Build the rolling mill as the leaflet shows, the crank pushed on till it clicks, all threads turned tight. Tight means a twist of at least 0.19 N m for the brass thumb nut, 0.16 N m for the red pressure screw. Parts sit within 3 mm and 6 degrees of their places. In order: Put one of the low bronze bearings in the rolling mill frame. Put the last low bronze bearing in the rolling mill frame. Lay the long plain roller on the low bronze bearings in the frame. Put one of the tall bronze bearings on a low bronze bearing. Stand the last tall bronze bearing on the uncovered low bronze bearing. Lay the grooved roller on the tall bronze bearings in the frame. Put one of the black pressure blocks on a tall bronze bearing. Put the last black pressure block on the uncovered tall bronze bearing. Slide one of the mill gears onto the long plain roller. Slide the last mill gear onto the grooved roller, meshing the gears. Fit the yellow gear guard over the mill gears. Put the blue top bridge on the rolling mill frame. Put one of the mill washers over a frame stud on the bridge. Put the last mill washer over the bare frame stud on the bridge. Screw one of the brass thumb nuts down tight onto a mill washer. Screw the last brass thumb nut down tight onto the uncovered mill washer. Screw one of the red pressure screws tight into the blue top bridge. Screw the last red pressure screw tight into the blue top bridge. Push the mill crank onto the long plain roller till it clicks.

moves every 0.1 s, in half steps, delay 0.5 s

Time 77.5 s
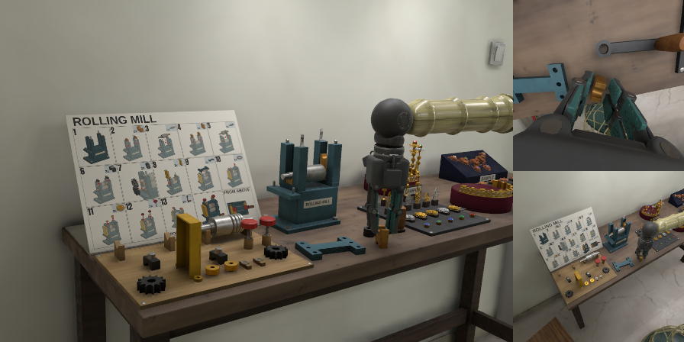C513 R573588527500600500600500505029e686527566

hold
hold
R500486500
R500470500
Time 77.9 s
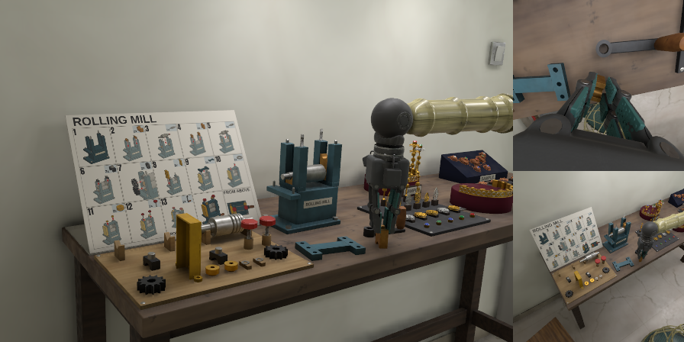C513 R573588526500600500600500505017e686527566

R494452503500498500500
R485440508500496500500
R466430518500490500500
R450424530500486500500
R443420535500482500500
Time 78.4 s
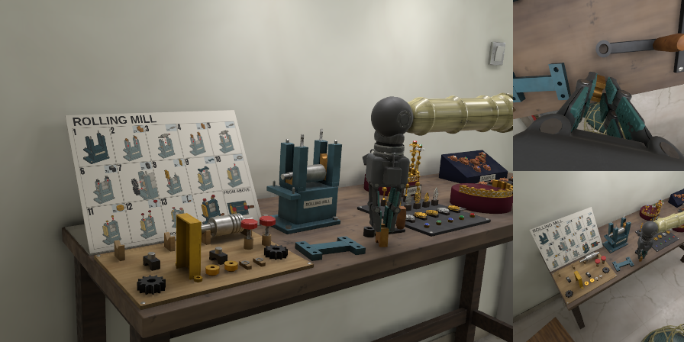C513 R573586527500600500600500505017e686527566

R441418536500482500500e442478505
R439416536502482500500e436478504
R439416536502482500500e436476502
R439416536502480500500
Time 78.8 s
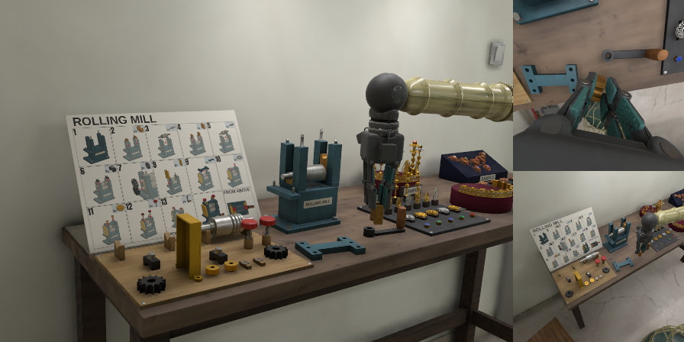C513 R568573530500600500599500510017e683524566

R441416538500480502500
R439414538500482502500
R441416536502482502500
R439418534502482500500e437446488
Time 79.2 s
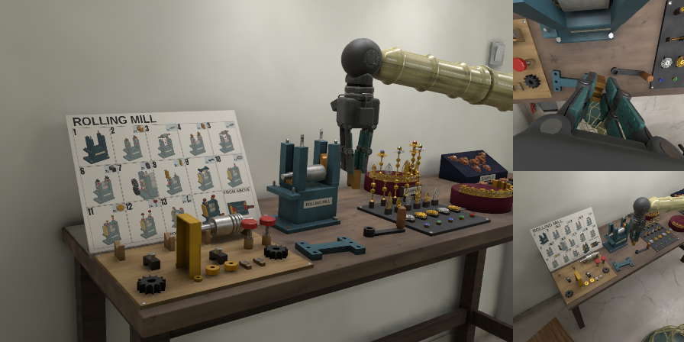C513 R555555538501600500597500524017e671519568

R441418534502482500500e448424482
R445420533502482502500e456414477
R450430530502484502500e462424476
R461456524500488502500e471444480
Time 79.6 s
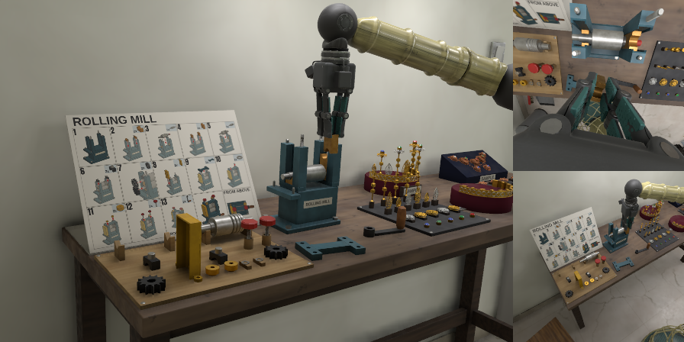C513 R542537547500600499593500538017e658513567

R470488517500492502500e480472489
R483522511
R491550506502498500500
R496564503
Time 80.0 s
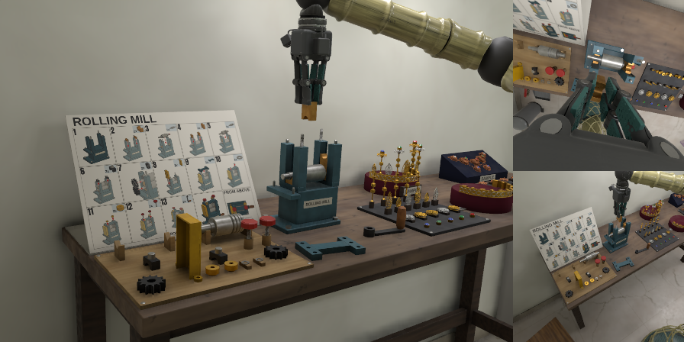C513 R529520555501600499587500550017e646498564

R500562498
R502548498
R502532498
R500518498
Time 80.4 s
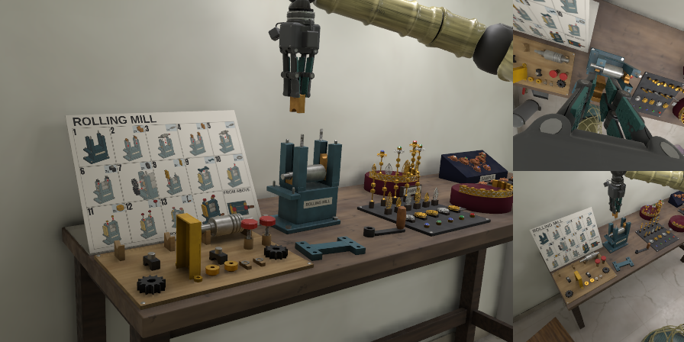C513 R523522558500600500584500554017e641492561

R500508498
R500502498
hold
hold
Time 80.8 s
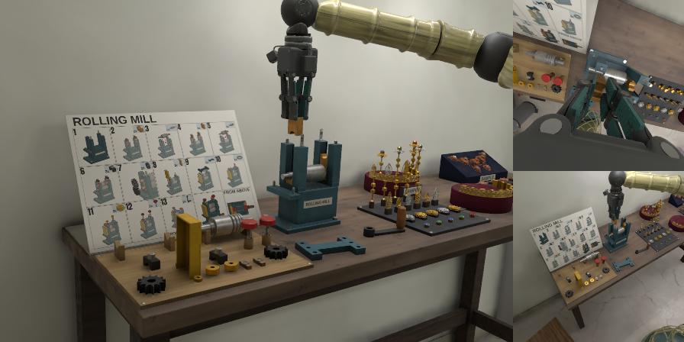C513 R523533559500600500584500555017e642496563

hold
hold
hold
hold
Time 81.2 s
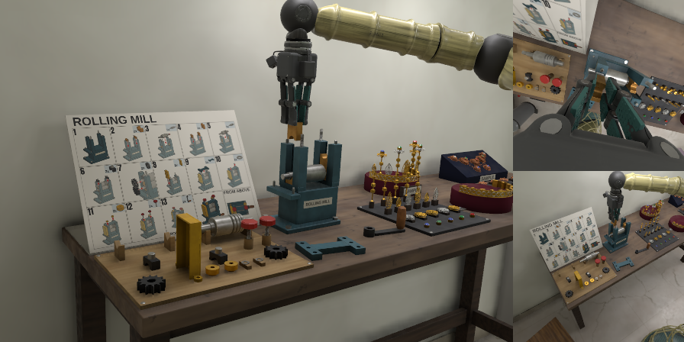C513 R523535558500600500584500555017e642497563

hold
hold
R502496498
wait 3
R500510498498498502500
R502524498
R502536498500500502500
R500542498
R500536498
R500522498
R502512498
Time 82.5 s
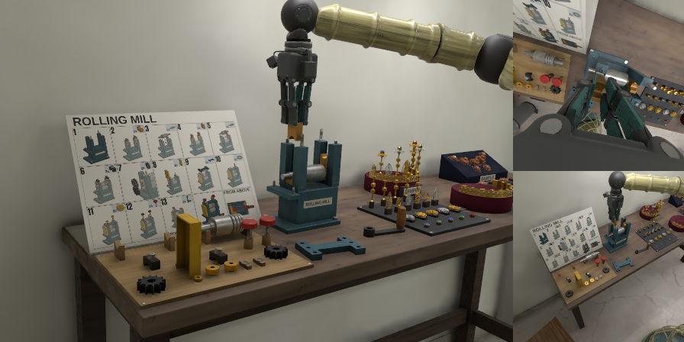C513 R523536558500600500583501555017e643497563

R500508498
R500502498
hold
hold
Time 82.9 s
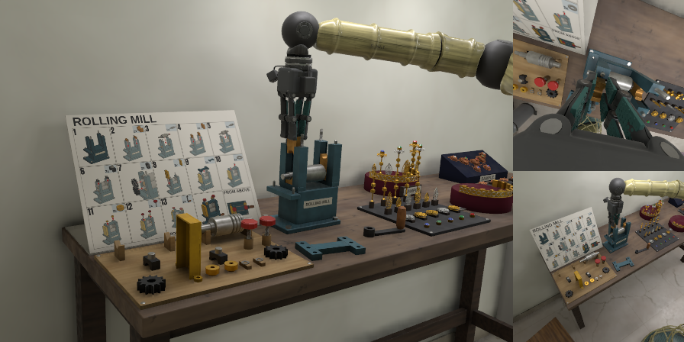C513 R523544558499600500583501555017e644500564

R500498498500500500510
R500498498500500500507
hold
hold
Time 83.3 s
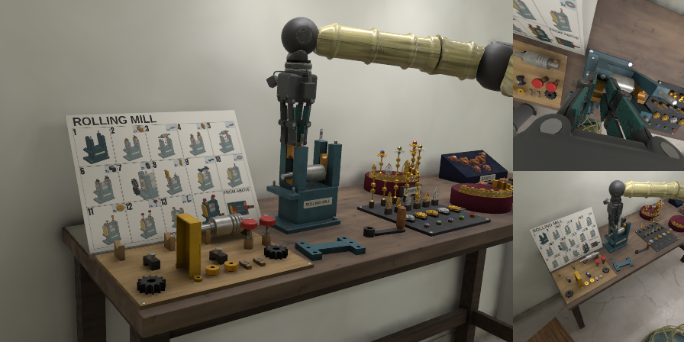C513 R524547558499600500583501555017e644501564

hold
R500500498
hold
hold
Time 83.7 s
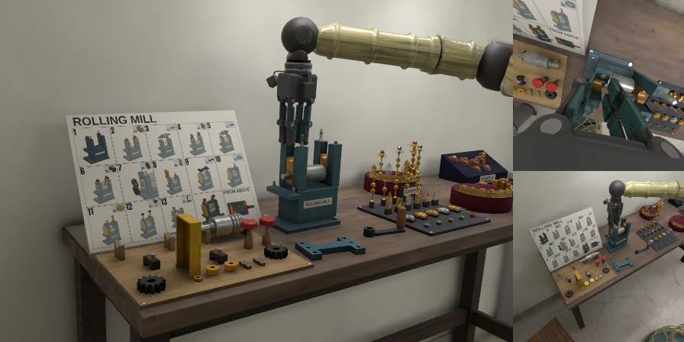C513 R524547558499600500583501555025e644501564

hold
R500486498
R500472498500500500540
R500454498500500500540
R502448498500500500540
R500454498500502500529
R495468495500506500500e491494497
R483484484500516500500
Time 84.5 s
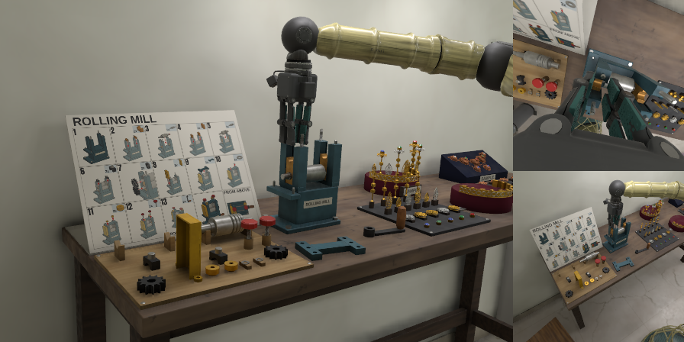C513 R524546558499600500583501555025e644500564

R472496474500530500500
R455510459500550498500
R440518443500568498500
R431524434500578500500
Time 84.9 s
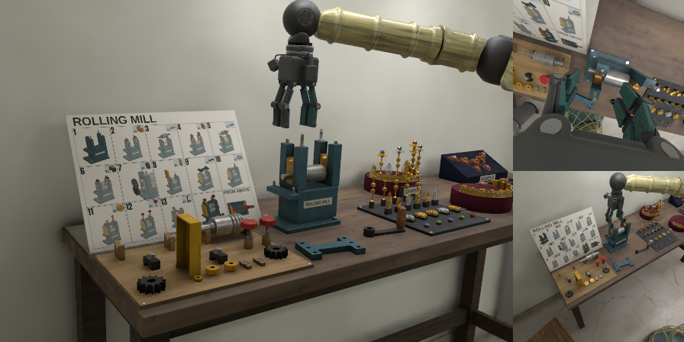C513 R524536558498600499584502555067e644497563

R426526431500584500500
R426528431500586500500e421490472
R426530431500584500500
R429540434500580500500
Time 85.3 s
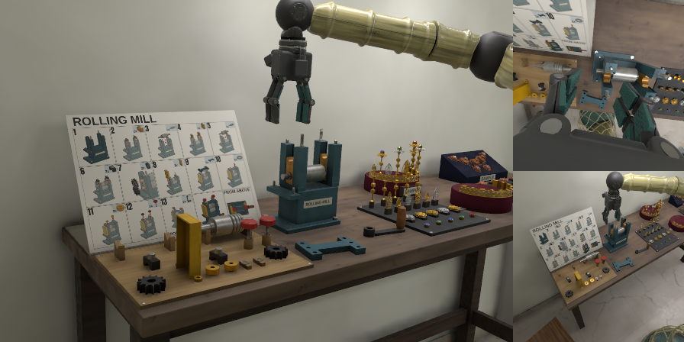C513 R518535553499600499594502534067e637495562

R436552439500576500500
R445568450500564500500
R457582462500548502500
R474594478500532502500
